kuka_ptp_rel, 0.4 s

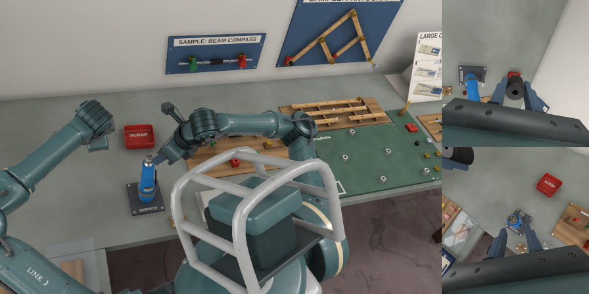R joints 93 34 -71 116 -102 89 50, 451 -52 245, 42 24 -87, 51 -86 1, 36. L joints 116 33 -98 97 -93 71 145, 557 88 282, 53 -16 -83, 82 -16 55, 33. Torso joints 318. Base. Camera -164 316 1112, 49 -45 -74, -52 -84 17

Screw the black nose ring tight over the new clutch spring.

R: PTP_REL {A1 -10.56, A2 11.30, A3 -1.08, A4 4.23, A5 0.77, A6 -10.52, A7 -23.22}
R: GRIP(45.7)
L: PTP_REL {A1 -0.03, A2 -8.39, A3 1.28, A4 -6.90, A5 8.73, A6 8.12, A7 1.11}
L: GRIP(0.5)
